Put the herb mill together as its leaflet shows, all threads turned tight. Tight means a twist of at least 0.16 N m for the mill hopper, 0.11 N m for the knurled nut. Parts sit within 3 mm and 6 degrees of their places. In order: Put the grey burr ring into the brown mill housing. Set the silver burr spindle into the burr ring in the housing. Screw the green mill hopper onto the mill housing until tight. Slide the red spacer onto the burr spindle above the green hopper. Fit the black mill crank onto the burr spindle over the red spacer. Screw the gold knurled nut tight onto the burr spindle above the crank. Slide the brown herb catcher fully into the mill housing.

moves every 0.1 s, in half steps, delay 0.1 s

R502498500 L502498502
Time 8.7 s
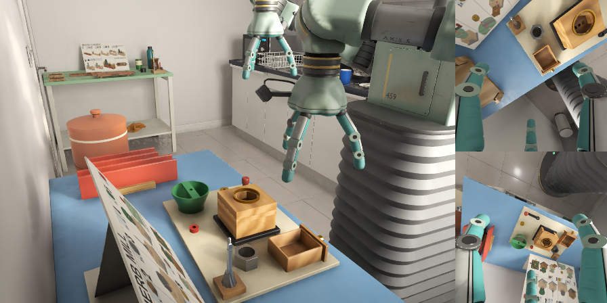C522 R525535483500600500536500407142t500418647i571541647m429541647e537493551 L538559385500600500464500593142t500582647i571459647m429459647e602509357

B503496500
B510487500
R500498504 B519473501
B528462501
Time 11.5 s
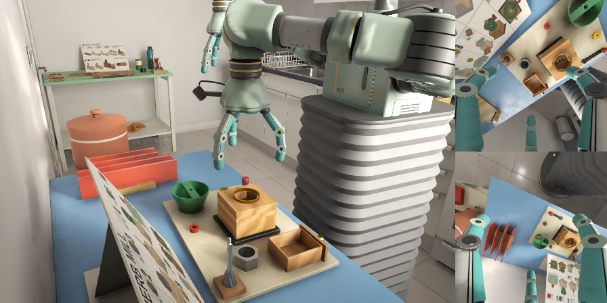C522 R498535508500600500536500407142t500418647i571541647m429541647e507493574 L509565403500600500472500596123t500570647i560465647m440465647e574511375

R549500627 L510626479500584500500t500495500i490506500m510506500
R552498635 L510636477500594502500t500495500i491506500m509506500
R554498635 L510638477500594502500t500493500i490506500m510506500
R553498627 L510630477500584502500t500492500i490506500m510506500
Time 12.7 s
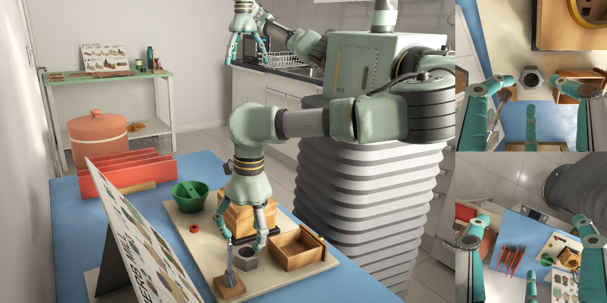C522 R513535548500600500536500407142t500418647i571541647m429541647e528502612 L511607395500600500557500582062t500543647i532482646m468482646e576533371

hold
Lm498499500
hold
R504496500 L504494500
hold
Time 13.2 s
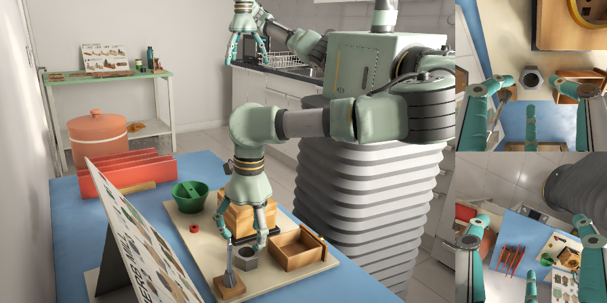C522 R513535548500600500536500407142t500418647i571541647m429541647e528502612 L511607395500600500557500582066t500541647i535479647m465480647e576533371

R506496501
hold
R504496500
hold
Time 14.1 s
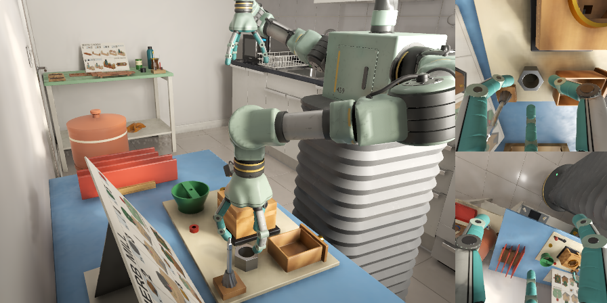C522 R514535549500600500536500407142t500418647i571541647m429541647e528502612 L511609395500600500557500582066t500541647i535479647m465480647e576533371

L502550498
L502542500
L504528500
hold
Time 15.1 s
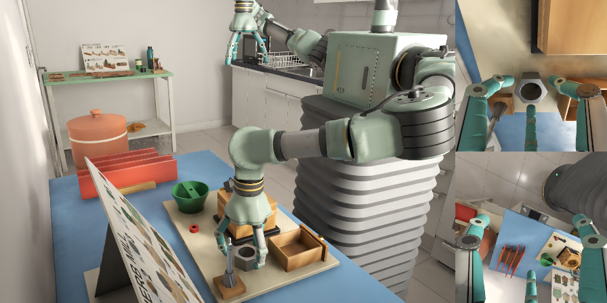C522 R514535549500600500536500407142t500418647i571541647m429541647e528502612 L511618395500600500557500582066t500541647i535479647m465480647e575539372

Lt500487500i489507500m511506500
Lt500497499i496502499m503502499
Lt500493497i491506496m509505496
Lt500487495i483510492m516510493
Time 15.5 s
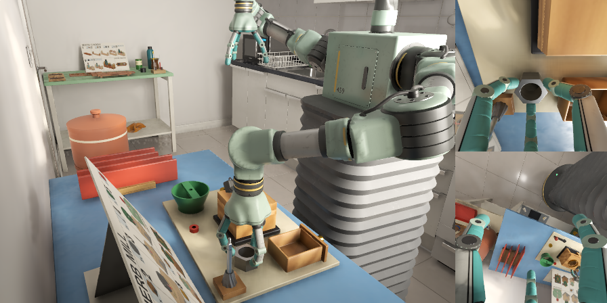C522 R514535549500600500536500407142t500418647i571541647m429541647e528502612 L511618395500600500557500582047t500531647i527484647m472484647e575539372

Lt500483494i479512490m520512491
Li480512491
L502486500
L502468500i481512491
L502438502
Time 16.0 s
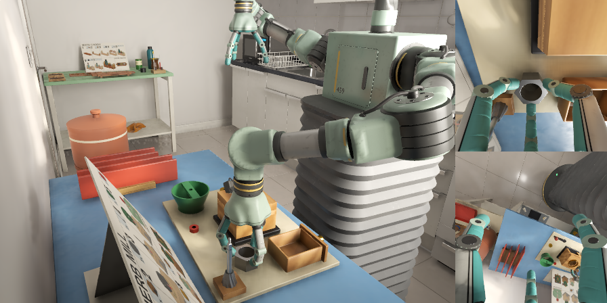C522 R514535548500600500536500407142t500418647i571541647m429541647e528502612 L511618395500600500557500582044t500530646i526485646m473485646e575539372

L503404506
L504374522
L504356543
L505366577e483434514
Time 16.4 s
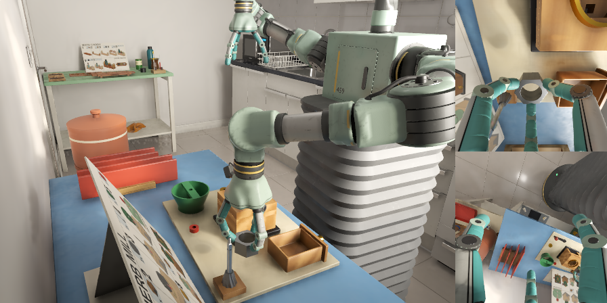C522 R514535548500600500536500407142t500418647i571541647m429541647e528502612 L511607396500600500557500582044t500530646i526485646m473485646e576532371

L506396613
L508440637
L507484645
L506512629
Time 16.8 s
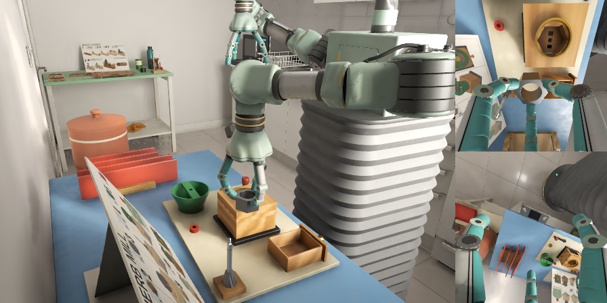C522 R514535548500600500536500407142t500418647i571541647m429541647e528502612 L512589411500600500557500582044t500530646i526485646m473485646e572523374

L507526603
L506524567
L505514537
hold
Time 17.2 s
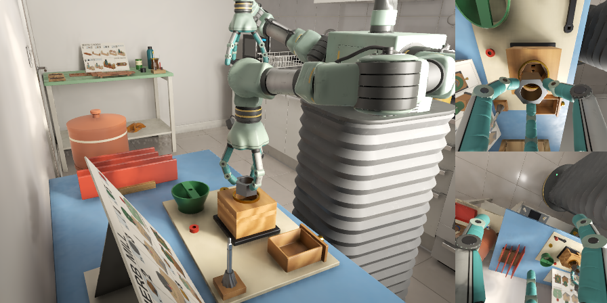C522 R513535549500600500536500407142t500418647i571541647m429541647e528502612 L512592429500600499557500582044t500530646i526485646m473485646e563525381

hold
hold
hold
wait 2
L504498498
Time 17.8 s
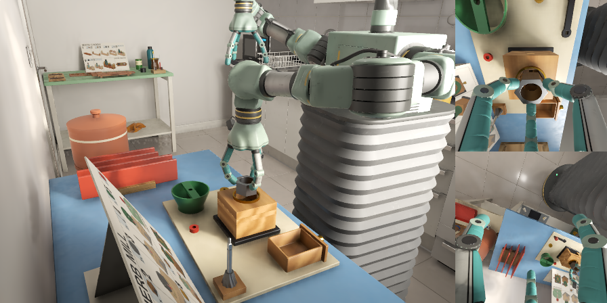C522 R513535549500600500536500407142t500418647i571541647m429541647e528502612 L512593431500600500557500582044t500530646i526485646m473485646e562526382

L504498496
hold
hold
hold
hold
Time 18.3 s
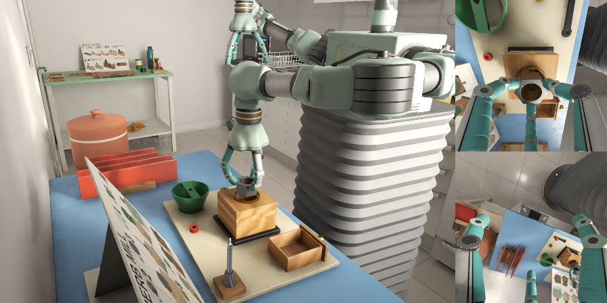C522 R513535549500600500536500407142t500418647i571541647m429541647e528502612 L513593430500600500557500582044t500530646i526485646m473485646e563526382

L502508500
L502518500502500498500
L500520498
L500514498
hold
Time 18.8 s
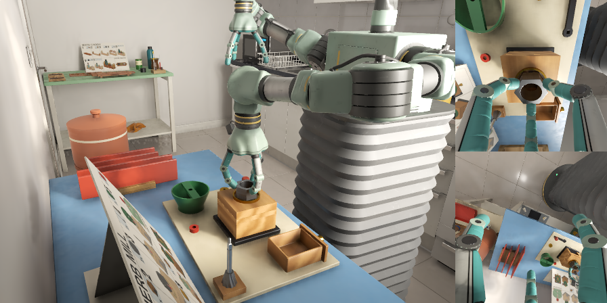C522 R513535549500600500536500407142t500418647i571541647m429541647e528502612 L512596430501600501557499582044t500530646i526485646m473485646e562528382

L504500498
L506498499
L508496501
L506498503
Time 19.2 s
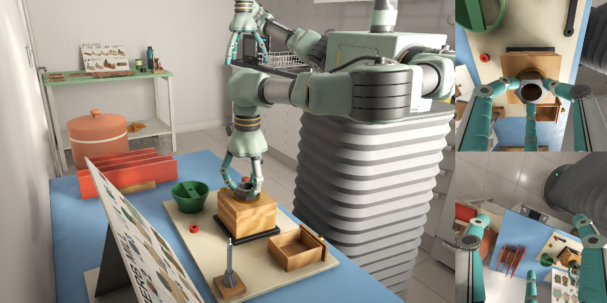C522 R513535549500600500536500407142t500418647i571541647m429541647e528502612 L513597430501600501557499582044t500530646i526485646m473485646e562528382

L502496504
L498498502
hold
L500498496
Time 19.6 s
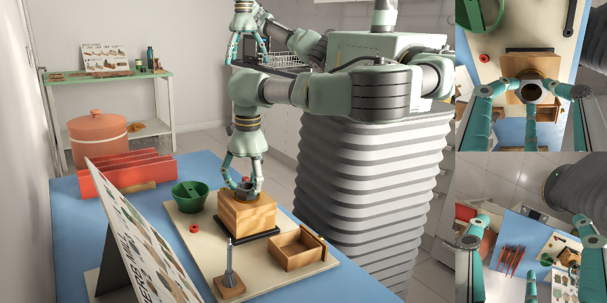C522 R514535549500600500536500407142t500418647i571541647m429541647e528502612 L512597431501600501557499582044t500530646i526485646m473485646e562529382

hold
L504498496t500484494i482513492m519511492
L506498497
L506498501
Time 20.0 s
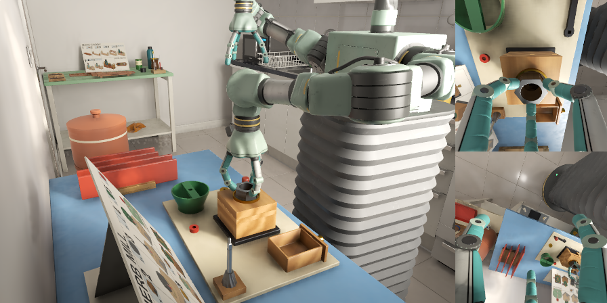C522 R514535549500600500536500407142t500418647i571541647m429541647e528502612 L512597430501600501557499582044t500530646i526485646m474485646e562529382

L506496503
L504496502
L502496502
L500496500
L502498498
L502502498
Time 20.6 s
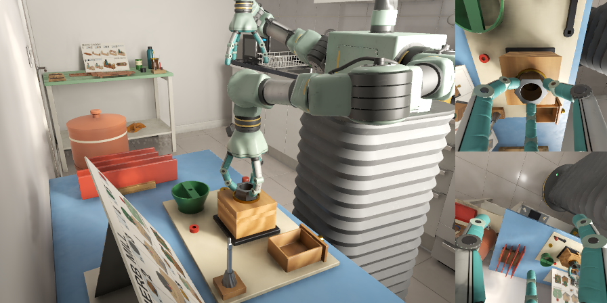C522 R513535549500600500536500407142t500418647i571541647m429541647e528502612 L512597431501600501557499582044t500530646i526485646m474485646e562529382

L502506498
L502508498
L502508498i481512491
hold
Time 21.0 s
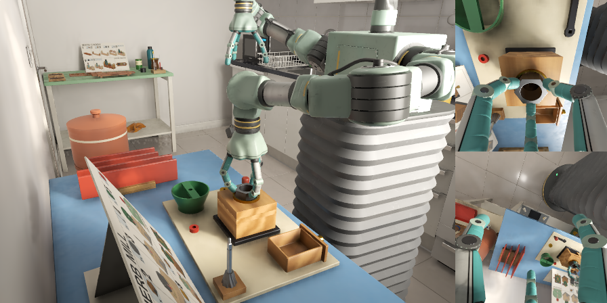C522 R514535549500600500536500407142t500418647i571541647m429541647e528502612 L512598431501600501557499582044t500530646i526485646m474485646e562530382

hold
L504498500
hold
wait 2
Lt500492498i490506497m509506497
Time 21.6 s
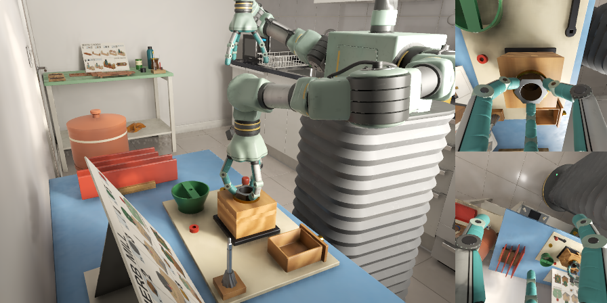C522 R513535549500600500536500407142t500418647i571541647m429541647e528502612 L512600431501600501557499582044t500530646i526485646m474485646e562530382

Lt500501500i499500500m501500500
Lt500501500i501499500m499499500
Lt500502500i503499500m498499500
Lt500503500i504498500m497498500
Lt500505500i505497500m496498500
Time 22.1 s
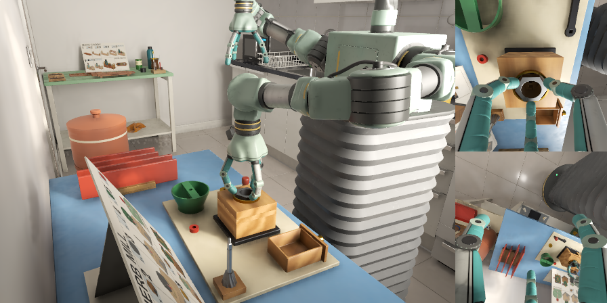C522 R514535549500600500536500407142t500418647i571541647m429541647e528502612 L513599431501600501557499582048t500532647i527484646m473484646e562530382

Lt500505500m496498500
Li503498500
Lm498499500
hold
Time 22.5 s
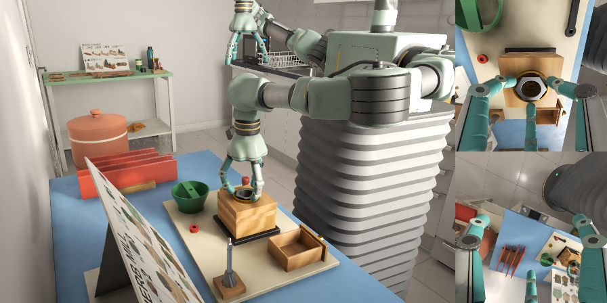C522 R513535549500600500536500407142t500418647i571541647m429541647e528502612 L512599431501600501557499582058t500537647i532482647m468481646e562530382

L502490498
L502476498
L501458488
L497446468500496502500
L492446437500494502500
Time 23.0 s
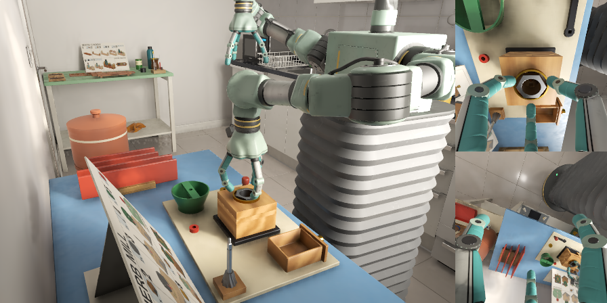C522 R513535549500600500536500407142t500418647i571541647m429541647e528502612 L512597430501600501557499582059t500538647i533481647m468481646e562528382

L485456400500490502500
L479470374500488500500
L477482355500486500500
L475490351500486500500
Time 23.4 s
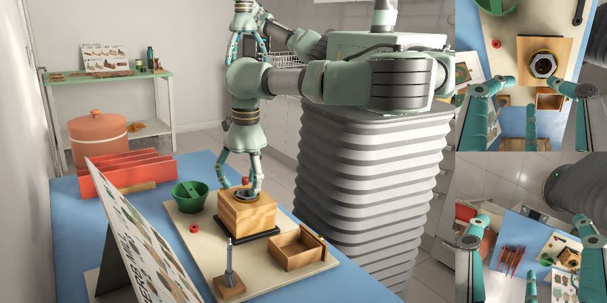C522 R514535549500600500536500407142t500418647i571541647m429541647e528502612 L510590418500600501554499584059t500538647i533481647m468481646e568523377

L476496349498484502500
L477498355498486502500
L478500363498486502500
L483502384
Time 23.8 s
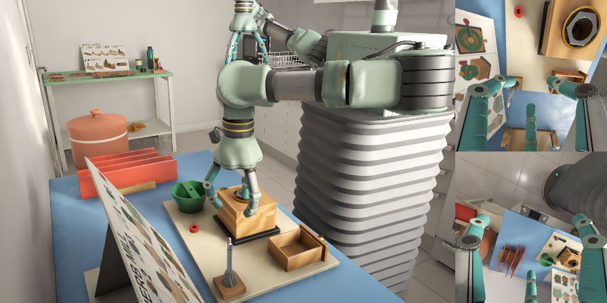C522 R514535548500600500536500407142t500418647i571541647m429541647e528502612 L505589395500600501547499588059t500538647i533481647m468481646e573522374

L486502410500492502500
L491502441
L497500468
hold
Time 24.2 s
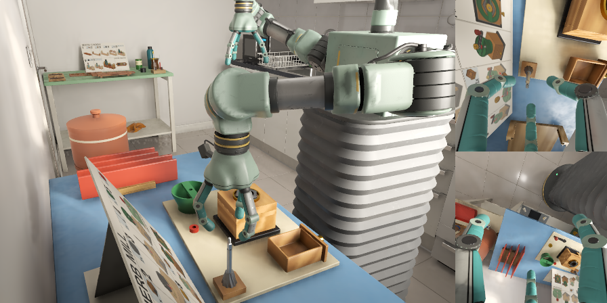C522 R514535548500600500536500407142t500418647i571541647m429541647e528502612 L502590378500600501542499591060t500538647i533481647m468481646e573523373

L502498496498500500500
L502496500
hold
L502498502t500496500i496502500m503502500
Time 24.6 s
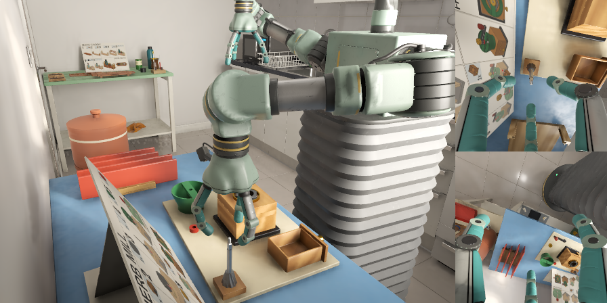C522 R514535548500600500536500407142t500418647i571541647m429541647e528502612 L502590377500600500542500591060t500538647i533481647m468481646e573523373

L502506500t500488500i490506500m510506500
L502514500t500488500i490506500
L502520500t500490500i490505500m510506500
L502522502t500496498i494503498m505503498
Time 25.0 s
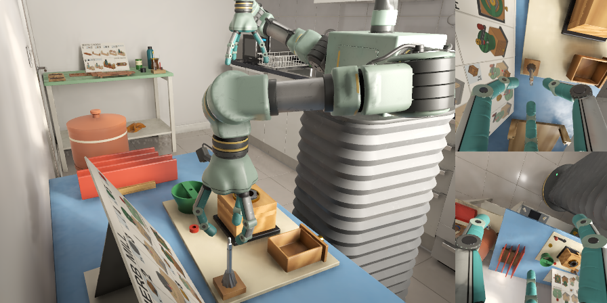C522 R514535549500600500536500407142t500418647i571541647m429541647e528502612 L502591377500600500542500591042t500528647i526485647m474485646e573524374

L504528502t500497500i498501500m502501500
L504534502t500496499i495503499m504502499
L504544500t500490497i489507496m511506496
L502550498t500499500i498501500m502501500
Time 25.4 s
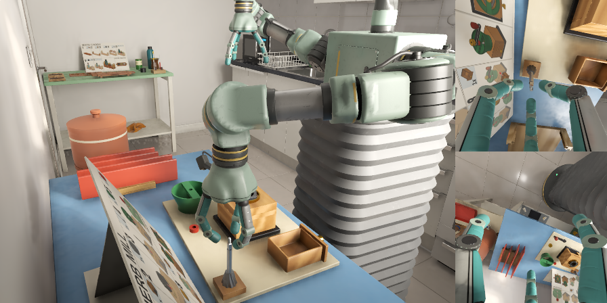C522 R514535548500600500536500407142t500418647i571541647m429541647e528502612 L502595377500600500542500591031t500523646i520488646m479488646e572526374

L502558500t500503501i503498501m498499501
L502558500
L504556500t500503501e491542507
L504550500m498499501e491538507
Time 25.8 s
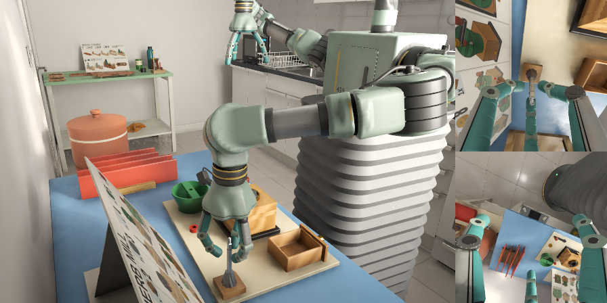C522 R514535548500600500536500407142t500418647i571541647m429541647e528502612 L502604377500600500542500591027t500522646i519489646m482489646e571531374

L504534500e495532506
hold
hold
hold
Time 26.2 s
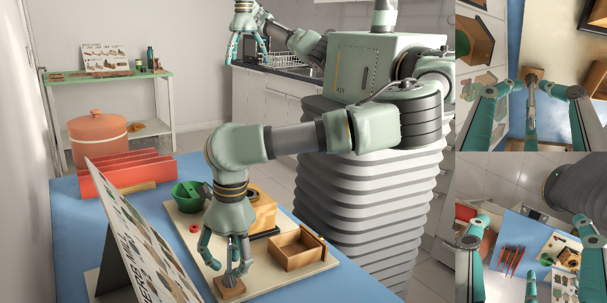C522 R514535548500600500536500407142t500418647i571541647m429541647e528502612 L502611377500600500542500591030t500523646i520488646m480488646e571536374

hold
hold
Lt500496500i497502500m504502500
hold
Lt500496500i497502500m504503500
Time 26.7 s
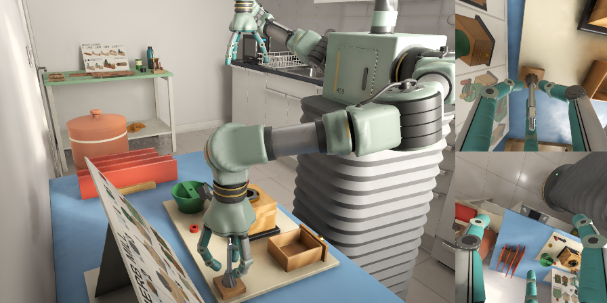C522 R514535548500600500536500407142t500418647i571541647m429541647e528502612 L502611377500600500542500591027t500521646i519489646m481489647e571536374

Lt500496500i497502500m504503500
Lt500496500i497502500m504503500
Lt500496500i496502500m504502500
Lt500496500i496502500m505502500
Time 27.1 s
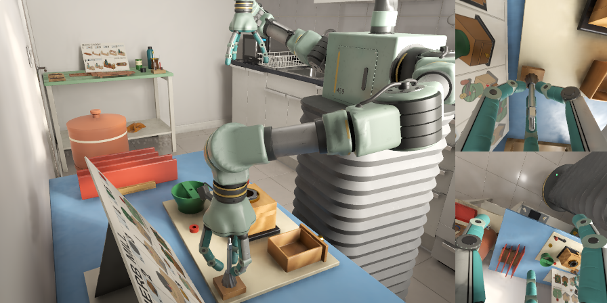C522 R514535548500600500536500407142t500418647i571541647m429541647e528502612 L502611377500600500542500591017t500516646i515491646m486492647e571536374

Lt500496500i496502500m505502500
Lt500496500i496502500m505503500
Lt500495500i496502500m505503500
Lt500501500i496502500m501501500
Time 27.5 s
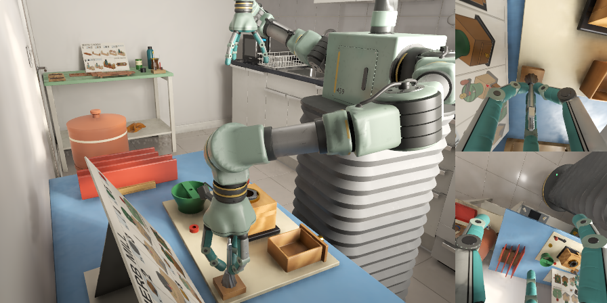C522 R514535548500600500536500407142t500418647i571541647m429541647e528502612 L502611377500600500542500591008t500512647i511493646m491494647e571536374

Lt500499499i499501499m502502498
Lt500493496i492505495m510506494
Lt500486493i486508490m517510489
L502488500t500488494i487508492m515509491
L502472500
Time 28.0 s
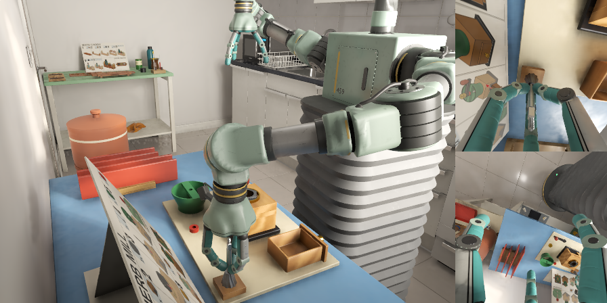C522 R514535548500600500536500407142t500418647i571541647m429541647e528502612 L502611377500600500542500591005t500511646i509495646m492495646e571536374

L503448508
L506424523
L513408551
L520404588t500487494i485508491m515510490
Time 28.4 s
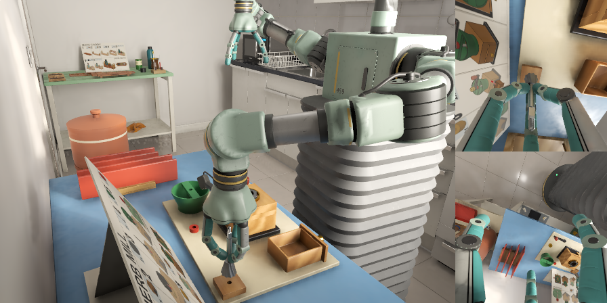C522 R514535548500600500536500407142t500418647i571541647m429541647e528502612 L502603378500600500542500591005t500511646i510495646m493495646e572533374

L527410621t500486492i483509489m517511488
L529420641500498500500t500484491i482511487m519512486
L532432650
L532442656
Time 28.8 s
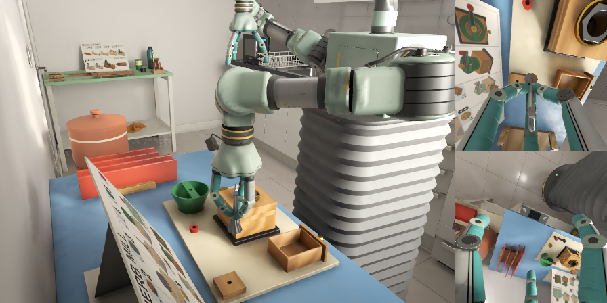C522 R514535548500600500536500407142t500418647i571541647m429541647e528502612 L506590396499600500542501591004t500510646i509495646m493495646e573525373

L532454654i482511488
L532466650
L529486627
L521506594
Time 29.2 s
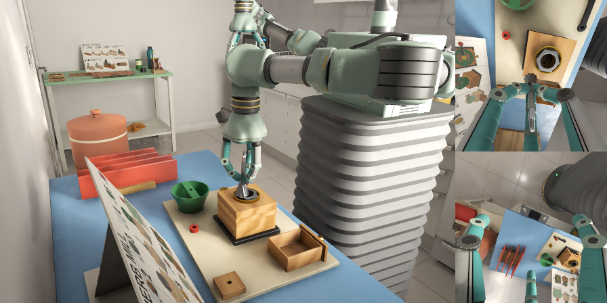C522 R514535549500600500536500407142t500418647i571541647m429541647e528502612 L510583420499600499541501591004t500510646i509495646m493495646e568520378

L515518558
hold
L505506511
hold
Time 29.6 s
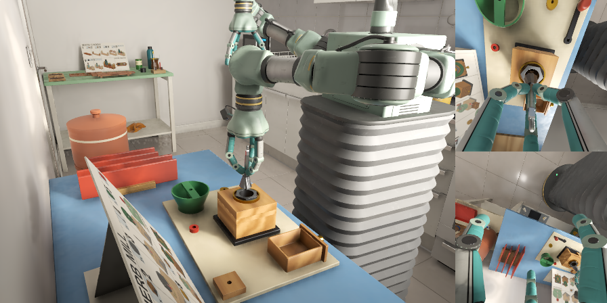C522 R513535549500600500536500407142t500418647i571541647m429541647e528502612 L512585430500600500541501591004t500510646i509495646m493495646e563521381

hold
hold
L504510498500496496500
L504524498
L504540498501496494500
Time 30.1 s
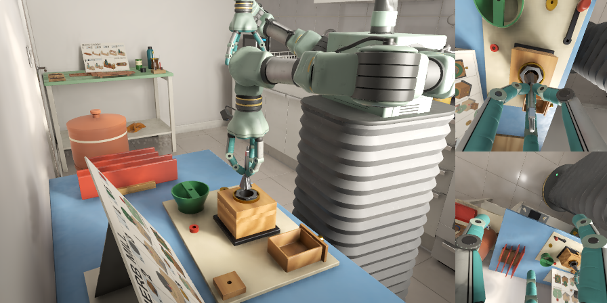C522 R514535549500600500536500407142t500418647i571541647m429541647e528502612 L512586430500600500541500591004t500510646i509495646m493495646e563522382

L504548498
L504542498e496538500
L504534498
L502522498
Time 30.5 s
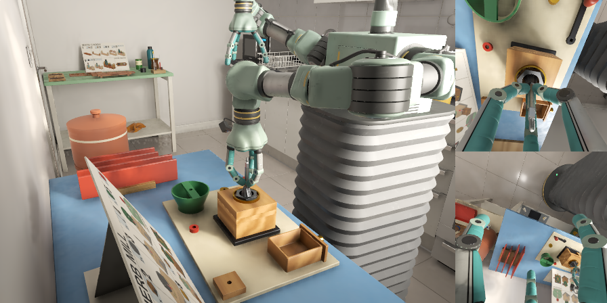C522 R513535549500600500536500407142t500418647i571541647m429541647e528502612 L513594430503600500539499592004t500510646i509495646m493495646e562526382

L502518498
L504516500
L502512500
hold
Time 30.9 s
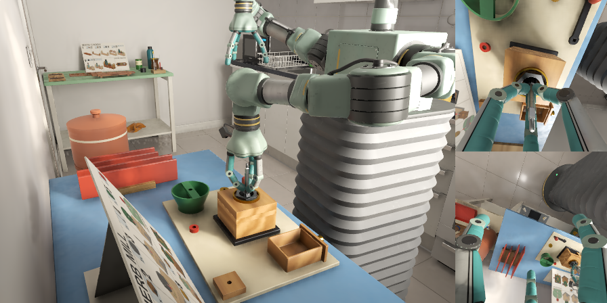C522 R514535549500600500536500407142t500418647i571541647m429541647e528501612 L513597430503600500539499592004t500510646i509495646m493495646e562530382

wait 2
L504500498t500488494i486509492m514510491
Lt500496498i495503497m505503497
L504498498t500501500i501500500m499500500
Lt500502500i502499500m498499500
Lt500503500i503498500m497499500
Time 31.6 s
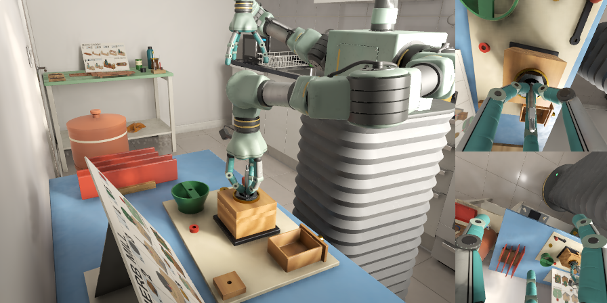C522 R514535549500600500536500407142t500418647i571541647m429541647e528501612 L513598430502600500539499592007t500512647i511494646m491495647e562530382

Lt500504500i503498500m497498500
Lt500512500i511494500m488493500
Lt500519500i517490500m482489500
Lt500525500i523487501m476487500
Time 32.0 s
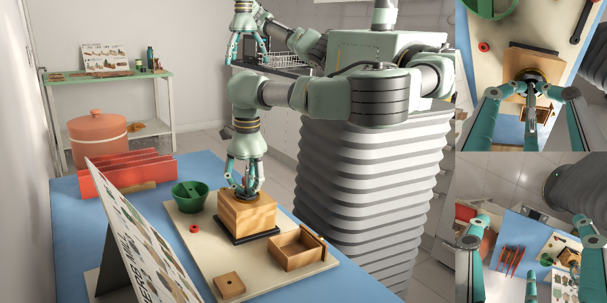C522 R513535549500600500536500407142t500418647i571541647m429541647e528501612 L513598430503600500539499592022t500520647i517490646m485491647e562530382

L502498500t500527500i525486501m475486500
Lt500527500i525486500m475486500
Lt500527500i525486500m475486500
Lm481489499
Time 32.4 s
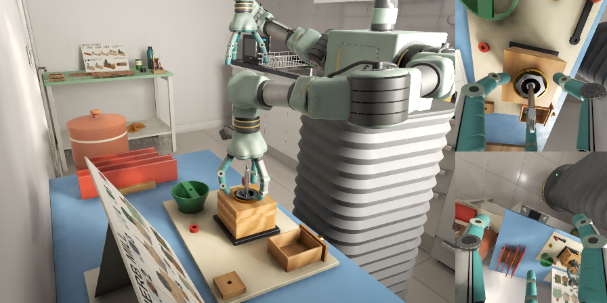C522 R514535549500600500536500407142t500418647i571541647m429541647e528501612 L513598430503600500539499592088t500553647i545474647m456475647e562530382

Lt500511499
Lm495497499
hold
hold
